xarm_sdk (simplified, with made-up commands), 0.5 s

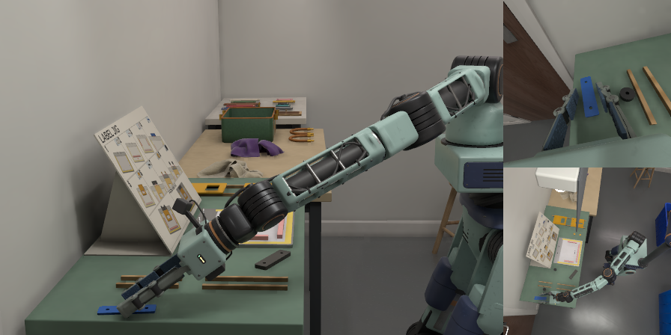R 723 513 23, 81 9 -57, 11 -99 0, 44. Base. Camera 424 1607 514, 8 -97 -23, -100 -7 -2
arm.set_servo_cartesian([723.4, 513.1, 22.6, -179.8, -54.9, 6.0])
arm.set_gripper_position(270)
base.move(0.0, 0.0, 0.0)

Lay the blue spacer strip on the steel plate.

arm.set_servo_cartesian([723.5, 513.0, 22.9, -179.8, -54.9, 6.0])
arm.set_gripper_position(0)
